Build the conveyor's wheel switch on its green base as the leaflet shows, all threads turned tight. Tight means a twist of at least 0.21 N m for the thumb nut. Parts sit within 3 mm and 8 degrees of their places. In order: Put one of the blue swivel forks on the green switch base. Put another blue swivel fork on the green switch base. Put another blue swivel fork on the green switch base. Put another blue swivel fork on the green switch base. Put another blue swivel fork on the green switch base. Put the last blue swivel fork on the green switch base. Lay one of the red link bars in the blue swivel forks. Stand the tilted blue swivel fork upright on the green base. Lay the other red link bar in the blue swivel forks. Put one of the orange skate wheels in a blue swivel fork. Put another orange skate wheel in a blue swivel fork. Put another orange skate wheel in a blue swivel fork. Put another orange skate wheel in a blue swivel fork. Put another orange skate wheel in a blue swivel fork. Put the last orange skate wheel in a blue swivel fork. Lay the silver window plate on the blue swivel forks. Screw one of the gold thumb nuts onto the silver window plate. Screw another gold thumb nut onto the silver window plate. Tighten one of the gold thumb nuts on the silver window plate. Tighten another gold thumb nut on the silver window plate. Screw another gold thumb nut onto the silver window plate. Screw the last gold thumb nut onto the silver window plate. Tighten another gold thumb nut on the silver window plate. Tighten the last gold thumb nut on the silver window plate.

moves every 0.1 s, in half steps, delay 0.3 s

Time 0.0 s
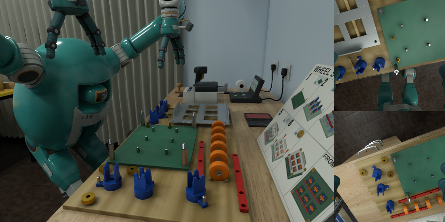C517 R441502397501600500550500587126t500425646i512574647m488574647e382473361 L501517455500600501450501413126t500575645i512426647m488426647e507470528

hold
B500498501
B500494505
B500489510
B500483516
B500478520
B500473524
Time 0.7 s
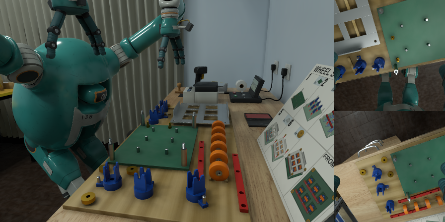C517 R441502396501600500548500588126t500425646i512574647m488574647e383473359 L501517455500600501451501413126t500575645i512426647m488426647e505470528

B500469527
B501467530
B501466531
B501465532
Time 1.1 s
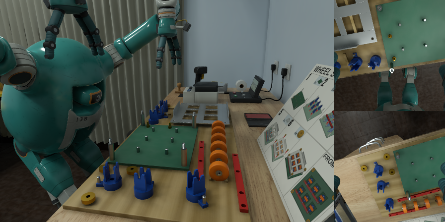C517 R442502390501600500542500591126t500425646i512574647m488574647e387473349 L498517453500600501458500409126t500575645i512426647m488426647e497470526

B500464532
B500466531
B500468528
B501471526
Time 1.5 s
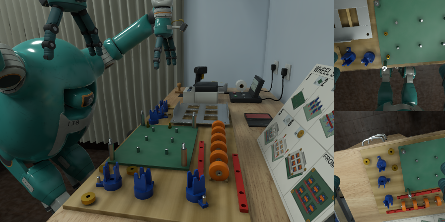C517 R445502382501600500533500594126t500425646i512574647m488574647e394473336 L494517450500600501467501406126t500575645i512426647m488426647e487470523

B501474523
B500479519
B500484514
B500490509
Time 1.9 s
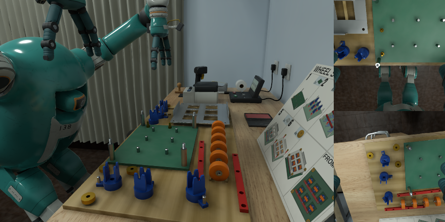C517 R448502375501600500525500597126t500425646i512574647m488574647e400473325 L491517447500600501474501403126t500575645i512426647m488426647e478470519

B500496504
hold
hold
hold
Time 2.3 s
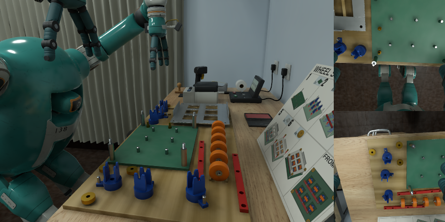C517 R449502372501600500522499597126t500425646i512574647m488574647e403473321 L490517445500600501477501403126t500575645i512426647m488426647e475470517

hold
R503518497500512500500t500502500i500498500m500498500 L496512511500494500500t500497500i500503500m500503500
R509538497500526500500t500511500i500489500m500489500e503520490 L492528527500488500500t500489500i500511500m500511500
R517570493500548500500t500512500i500488500m500488500 L485552550500478500500t500488500i500512500m500512500
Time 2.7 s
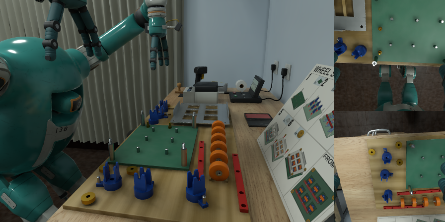C517 R449502373501600500522500597126t500425646i512574647m488574647e403473321 L490517446500600501477501403126t500575645i512426647m488426647e475470517

R523596488500568500500t500510499i500489499m500489499 L477572568502470501500t500490500i500511500m500511500
R523612486500578500500t500507499i500490499m500490499 L474584578501466503500t500492500i500511500m500511500
R525618487499582497500t500506500i500489500m500489500 L473592580499464502500t500494500i500511500m500511500e479532581
R527618487499584497500t500506500i500488500m500488500 L474608578500464500500t500494500i500511500m500511500e476534576
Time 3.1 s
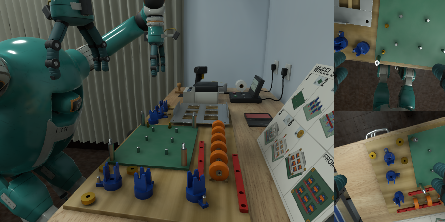C517 R452516371501600500554500584107t500437646i512561647m488561647e403478319 L487528456500600501493501400107t500563646i512439647m488439647e474474528

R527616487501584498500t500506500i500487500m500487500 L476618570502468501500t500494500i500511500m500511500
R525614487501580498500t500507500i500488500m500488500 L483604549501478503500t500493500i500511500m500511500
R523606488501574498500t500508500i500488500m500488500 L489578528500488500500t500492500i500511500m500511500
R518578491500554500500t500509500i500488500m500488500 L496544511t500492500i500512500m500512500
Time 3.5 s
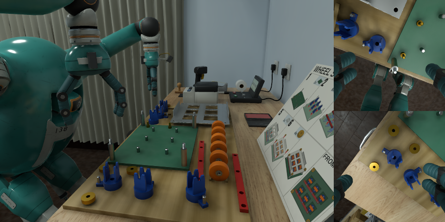C517 R458542368501600499593499536086t500444646i512548647m488548647e405484316 L481551472499600501519502402087t500555646i512452647m488452647e469482545

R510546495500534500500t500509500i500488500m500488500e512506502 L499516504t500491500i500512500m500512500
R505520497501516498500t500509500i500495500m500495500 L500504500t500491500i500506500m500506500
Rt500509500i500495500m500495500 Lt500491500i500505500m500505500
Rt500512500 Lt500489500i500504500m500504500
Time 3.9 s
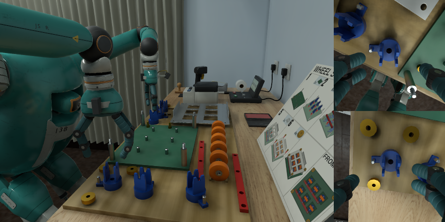C517 R462559366501600499600499495062t500454646i512533647m488533647e409489316 L479562476499600501524501403063t500546646i512465647m488465647e469487548

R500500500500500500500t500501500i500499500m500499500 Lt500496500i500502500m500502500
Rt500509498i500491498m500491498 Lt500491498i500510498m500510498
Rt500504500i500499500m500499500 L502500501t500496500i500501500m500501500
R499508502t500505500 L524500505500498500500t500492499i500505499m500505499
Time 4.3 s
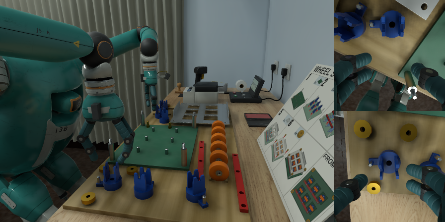C517 R463560366502600499600498493048t500465646i512529647m488529647e409489316 L479562476499600501524501403048t500536646i512470647m488470647e469487547

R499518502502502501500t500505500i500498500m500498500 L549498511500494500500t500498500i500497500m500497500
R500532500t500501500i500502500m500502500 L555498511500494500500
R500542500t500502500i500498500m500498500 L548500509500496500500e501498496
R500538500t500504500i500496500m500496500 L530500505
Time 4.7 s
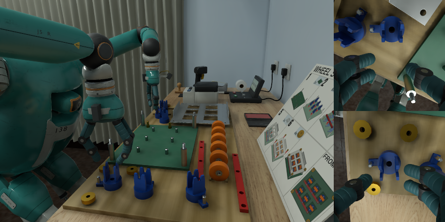C517 R463562366501600500600499493040t500470645i512527646m488527646e409489316 L485562477499600501526502403037t500528645i512474646m488474646e469488548

R498524499t500509500 L512498502500498500500
R500512500t500504500i500496500m500496500
Rt500504500i500496500m500496500
Rt500501500i500499500m500499500
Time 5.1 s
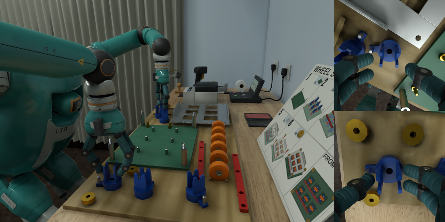C517 R463569366501600500600499492031t500475645i512523646m488523646e411492316 L492562478498600501528502404040t500529645i512472646m488472646e470488547

Rt500510497i500493498m500493498
Rt500522490i500484494m500484494
R500496500t500530485i500477491m500477491
R501476503t500527487i500479492m500479492
R506452506t500526488i500478492m500478492
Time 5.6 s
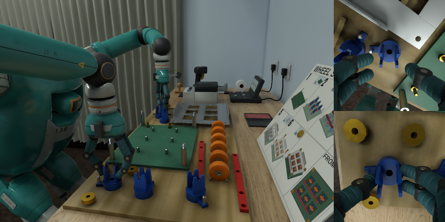C517 R463570366501600500600499492025t500479645i512521646m488521646e411492316 L491562478498600501528502404040t500529645i512472646m488472646e470488547

R526440525500502500500t500525489i500479492e522474517
R546440546500506500500m500479492e551470532
R567460567499510502500t500524489e581476550
R579486581499510502500i500480492m500480492e597486564
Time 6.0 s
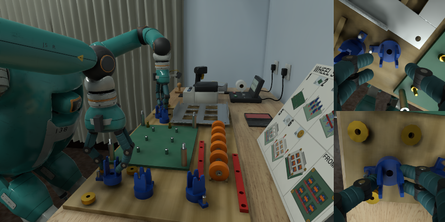C517 R463565366501600500600499492023t500481644i512521646m488521646e410491316 L491562478498600501528502404040t500529645i512472646m488472646e470488547

R586498587498510499500e600494575
R587502586499510497500t500523490i500481493m500481493e592500581
R577506576501510498500e577506576
R562512563501508498500e560510565
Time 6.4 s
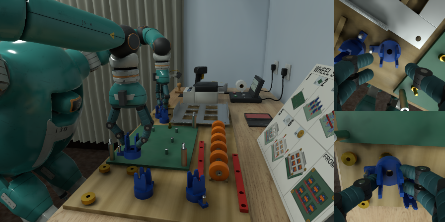C517 R479556382500600500599500485023t500481644i512520646m488520646e432486331 L492562478498600501528502404040t500529645i512472646m488472646e470487547

R540518540501506498500t500522490
R517520518
R505514506
hold
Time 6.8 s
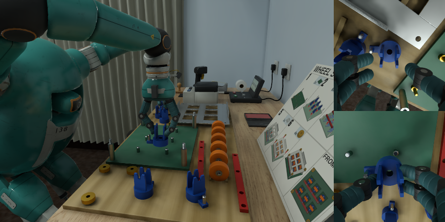C517 R493557397500600499598499479023t500481644i512520646m488520646e444487343 L492562478498600501528502404040t500529645i512472646m488472646e470487547

hold
R498504499501500498500 L499510502499500497500
R498508499501500496500 L499524502
R497514501 L500536500
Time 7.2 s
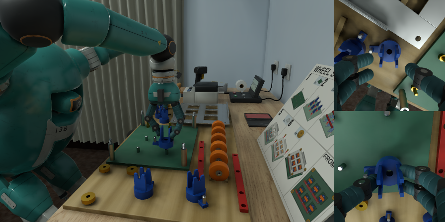C517 R496560399501600499598499478023t500480644i512520646m488520646e446488346 L491562478498600501528502404040t500529645i512472646m488472646e470487547

R499516502501500498500 L501542498t500496500i500503500m500503500
R500522500 L500536500t500493500i500507500m500507500
R500524500 L500522500t500492498i500506499m500506499
R499528497 L500510500t500498500i500502500m500502500
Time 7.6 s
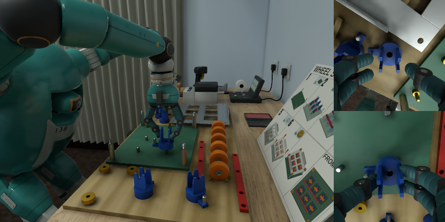C517 R495563400503600500598497478023t500480644i512520646m488520646e446490345 L491567478499600501528501404040t500529645i512472646m488472646e471490547

R499530496t500524489 Lt500496501i500504501m500504501
R497530495 Lt500502501i500503501m500503501
Rt500526488i500479492m500480493 Li500504500m500504500
Rt500527487m500479492 Lt500490497i500507498m500507498
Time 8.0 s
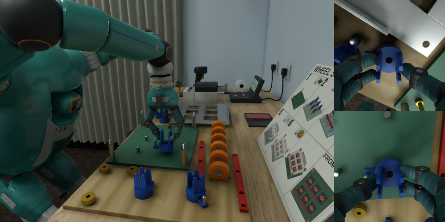C517 R495564400505600500597496478022t500480644i512520645m488520645e446490345 L491571479499600501528501404028t500523645i512477646m488477646e471491547

Ri500478492m500478492 L503496499t500477491i500514495m500514495
L504474495500498500500t500470486i500519492m500519492
Rt500528487 L506450487500492500500t500475489i500517493m500517493
Ri500477491 L514438462500472500500t500477490
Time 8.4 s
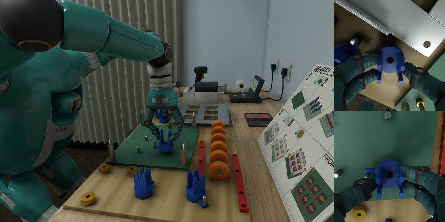C517 R495564401505600500597495478022t500481643i512520645m488520645e446490345 L491571479499600501528501404025t500522645i512480646m488480646e471491547

L522442436500448500500t500479491i500517494m500517494
R500528492499500502500 L530464411499430502500t500480492i500516494m500516494e534470416
L535486396501418503500t500481493e540478397
L538498390502412501500i500515495m500515495e538490390
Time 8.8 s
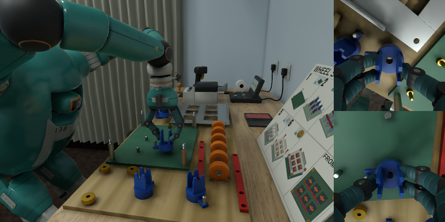C517 R495564401505600500597495478022t500481643i512520645m488520645e446490345 L492563475500600500538500407023t500520645i512480646m488480646e472488545

L535504396500416500500e530498398
L527512418498432499500e518500422
L519520445500454500500t500482493i500514495m500514495
L513522473500476500500t500483494i500513496m500513496
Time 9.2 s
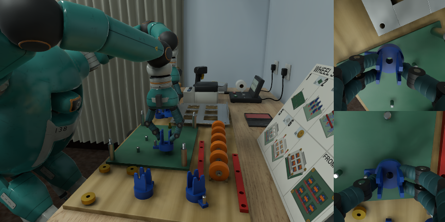C517 R495564401505600500597495478022t500481643i512520645m488520645e446490345 L500558451499600501587502450023t500520645i512480646m488480646e481484518

L507518490
L503510499t500484494
R499528491
L503502499t500485494i500512496m500512496
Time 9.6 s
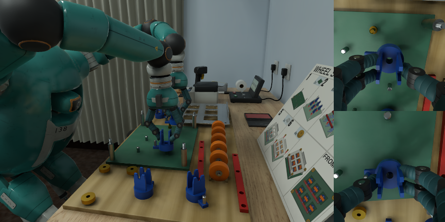C517 R495564401505600500597495478022t500481643i512520645m488520645e446490345 L503561441498600501598502478023t500520645i512480646m488480646e483485510

hold
hold
hold
L504502499
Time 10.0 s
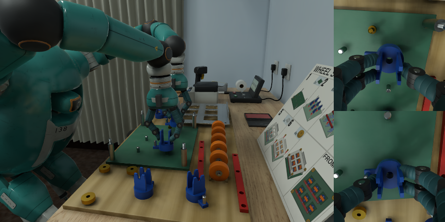C517 R495564401505600500597495478022t500481643i512520645m488520645e446490345 L503562441499600500597501477023t500520645i512479646m488479646e483486510

hold
L505502497
hold
L503502499
hold
R501516490499502504500 L503504499
R502496488498502508500 L503508497
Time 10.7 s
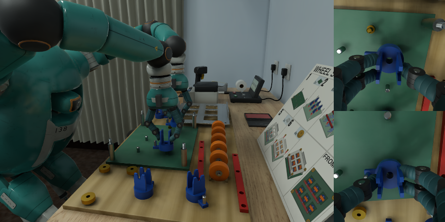C517 R495564401505600500597495478022t500481643i512520645m488520645e446490345 L503562441499600500597501477023t500520645i512479646m488479646e484486510

R504484489e500488506 L503514497502498501500
R504478495 L501516498
R500482500t500527487i500478491 L500518500
L499524502
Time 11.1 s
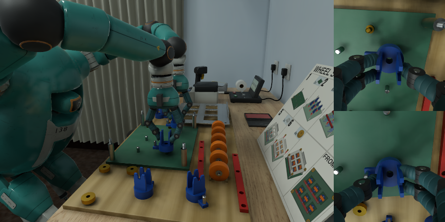C517 R495563399502600499597498477022t500481644i512520646m488521646e446490345 L504564441498600501597502478023t500520645i512479646m488479646e484486510

R500498500t500525488i500479492m500479492 L500524500
L501518498
L500510500
L502506501
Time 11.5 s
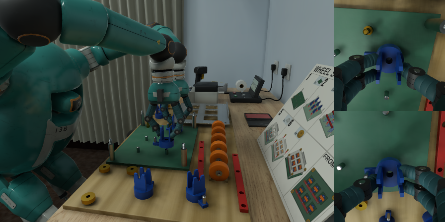C517 R496560399502600499597498477023t500481644i512520646m488521646e446488345 L504568441498600501598502478023t500520645i512479646m488479646e485488509

Ri500480492
hold
hold
hold
R500506500503500499500 Lt500488496i500510497m500510497
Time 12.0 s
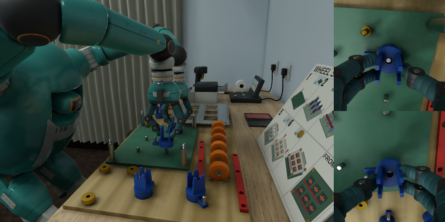C517 R496560399502600499597498477023t500481644i512521646m488521646e446488345 L504569441498600501598502478023t500520645i512479646m488479646e485489509

R500510500507498498500 L500502500t500496499i500503499m500503499
R500514500509498499500 L500498500t500501500i500499500m500499500
R498516499509500499500 L500488500t500502500i500498500m500498500
R498520499 L500460506t500503500i500497500m500497500
R500524500503500499500 L497432516499502502500t500500499i500500499m500500499
R499524502 L493418544499508502500t500505500i500496500m500496500
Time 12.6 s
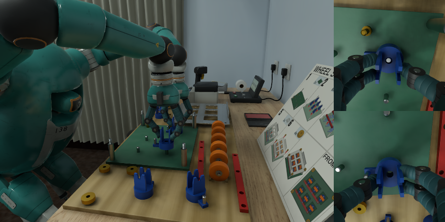C517 R495563399503600504598498478023t500481644i512521646m488521646e444490342 L504569441498600501598502478026t500521645i512478647m488478647e485489509

R499518502 L487422576500514500500t500506500i500495500m500495500
R499510502 L483444602500520500500e463474599
L480472617500522500500t500504500e456488608
L481492622500522500500m500499500
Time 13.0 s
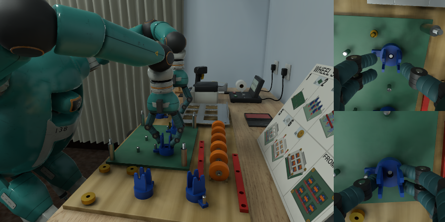C517 R495567399504600506598498478023t500481644i512521646m488521646e445493342 L503554448498600501597502474032t500524645i512475646m488475646e480482520

L481498622502524501500
L481500622501524503500
L481502622499522502500
L481502622500522500500
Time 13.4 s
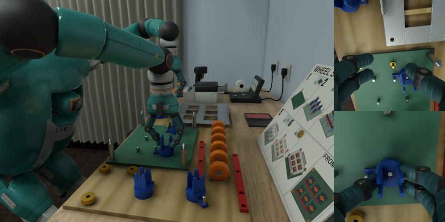C517 R495568399504600506598497478023t500481644i512521646m488521646e445493342 L498549473499600500591501459041t500529645i512472646m488472646e469482544

L481504622502524501500
L483518614500522500500
L486536600500518500500
L489552570502514501500
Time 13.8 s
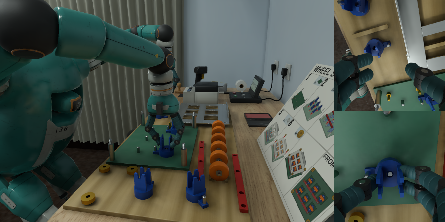C517 R495568399504600506598497478023t500481644i512521646m488521646e445493342 L494549499498600500583501444041t500530645i512471646m488472646e453488564

L494556540502508501500
L499542516
L501524504
L501510498
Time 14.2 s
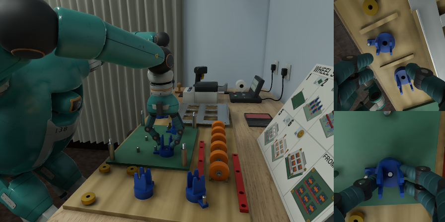C517 R495568399504600506598497478023t500481644i512521646m488521646e445493342 L491557518498600500575502434041t500530645i512471646m488472646e441493573

hold
hold
hold
hold
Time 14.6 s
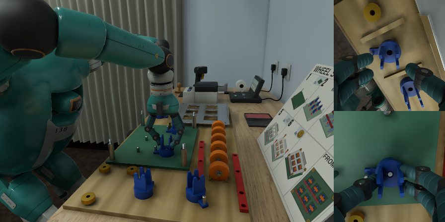C517 R495568399504600506598497478023t500481644i512521646m488521646e445493342 L491562519498600501575502433041t500530645i512471646m488472646e441494573

hold
L499498502
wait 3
Rt500513495i500489497m500489496 L500506500501492498500
R500502500t500501500i500499500m500499500 L501516498499484497500
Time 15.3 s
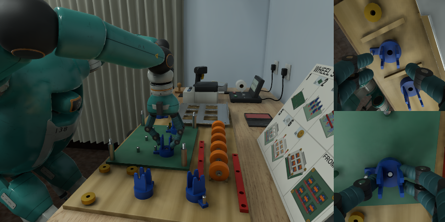C517 R495568399504600506598497478023t500481644i512521646m488521646e445493342 L491562519498600501575502433041t500530645i512471646m488472646e441494573

R500498500t500499500i500501500m500501500 L501532498498486499500
R499488497500498500500t500498500i500502500m500502500 L500542500500490500500t500497500i500504500m500504500
R499460491498492499500t500497500i500503500m500503500 L498540499500494500500t500493500i500507500m500507500
R496434480498482499500t500501500i500499500m500499500e480468490 L498528499t500492499i500506499m500506499
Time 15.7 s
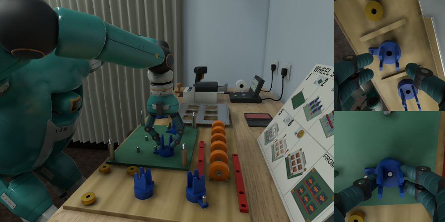C517 R495568399504600506598497478025t500480644i512522646m488522646e445493342 L491564519499600500579500439041t500530645i512471646m488472646e441494573

R486438458496460499500t500495500i500504500m500504500e467472473 L500514500t500498500i500502500m500502500
R479456433496436499500t500494500i500504500e455484457 Lt500496500i500504500m500504500
R474478416496420499500t500494501m500504500 Lt500497501
R472492409494414498500m500503500 Li500504500m500504500
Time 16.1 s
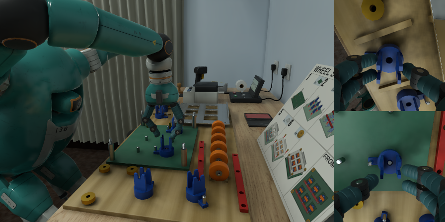C517 R495558396504600505599496489029t500478644i512523646m488524646e443489340 L490571519499600500581501442029t500523645i512477646m488477646e442495573

R470500407494410498500t500498501i500501500 Lt500490496i500508497m500508497
R472502408494410498500 L500498500t500478490i500516494m500516494
R472508414494416500500e447506463 L500482500t500475487i500519492m500519492
R476514423496426501500i500501500 L499460496t500478490i500517494m500517494
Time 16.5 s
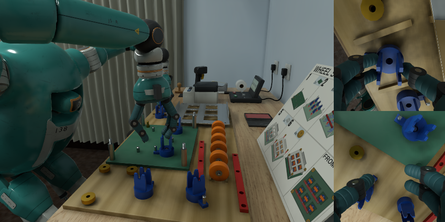C517 R488554375503600503584496554040t500471645i512528646m488528646e428490326 L490571519499600500581501442025t500522646i512479646m488479646e442495573

R482522448497448501500 L497436476500496500500t500478490i500519493m500519493
R490530472497470501500 L493422450500492500500
R497524489 L490438417500488500500e546474466
R501512498 L487464393499484502500
